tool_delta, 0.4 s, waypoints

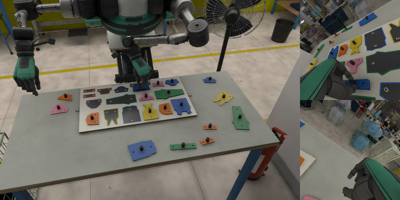R -458 608 723, 0 100 0, 11 0 -99, 13, tips 15 27 125, 15 66 125, 7 44 74, -10 40 66, -21 39 60. L -46 752 936, 0 100 0, -63 0 78, 2, tips 16 -35 124, 16 -58 125, 7 -45 63, -10 -43 56, -22 -42 51. Base. Camera 783, 0 68 74, 100 0 0

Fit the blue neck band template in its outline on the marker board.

R500500500t500500500i500500500m500500500r500500500l501500499 L500500509500500500498t501491497i501510497m500500500r500500500l501500500 B500500500
